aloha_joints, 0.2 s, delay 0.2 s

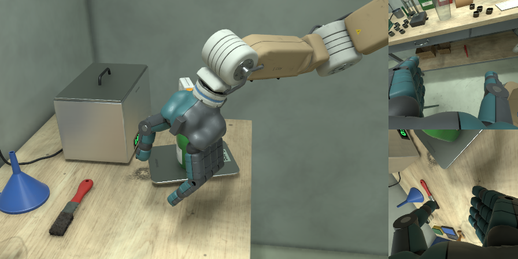R joints 10 49 95 -151 86 73, 519 -577 124, 31 -33 -89, -31 85 -42, 88, tips 0 -58 181, 43 56 184, 14 56 184, -14 56 184, -43 56 184. L joints 6 37 94 72 -58 32, 576 310 114, 59 -52 -61, -74 -65 -17, 156, tips 0 97 180, 43 -93 183, 14 -93 183, -14 -93 183, -43 -93 183. Torso joints 689. Camera 871 -14 573, -53 -70 -48, -80 61 -1
[0.101, 0.646, 1.637, 1.260, -1.006, 0.564, 1.00, 0.000, 0.097, 0.180, 0.043, -0.093, 0.183, 0.014, -0.093, 0.183, -0.014, -0.093, 0.183, -0.043, -0.093, 0.183, 0.175, 0.854, 1.663, -2.642, 1.502, 1.276, 0.56, 0.000, -0.058, 0.181, 0.043, 0.056, 0.184, 0.014, 0.056, 0.184, -0.014, 0.056, 0.184, -0.043, 0.056, 0.184, 0.689]

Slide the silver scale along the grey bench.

[0.100, 0.647, 1.637, 1.261, -1.006, 0.564, 1.00, 0.000, 0.097, 0.180, 0.043, -0.093, 0.183, 0.014, -0.093, 0.183, -0.014, -0.093, 0.183, -0.043, -0.093, 0.183, 0.219, 0.869, 1.696, -2.630, 1.564, 1.293, 0.57, 0.000, -0.058, 0.181, 0.043, 0.056, 0.184, 0.014, 0.057, 0.183, -0.014, 0.057, 0.183, -0.043, 0.056, 0.184, 0.689]
